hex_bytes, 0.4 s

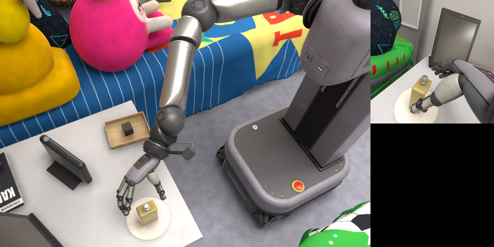R -71 752 262, 13 78 -61, -87 -21 -44, 81, tips 13 -8 104, 18 87 105, 3 87 106, -11 86 102. Camera 835, 3 84 54, 100 -3 0

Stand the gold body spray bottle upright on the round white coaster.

90B69543080080080000080080080080180F7FA800800800800800800
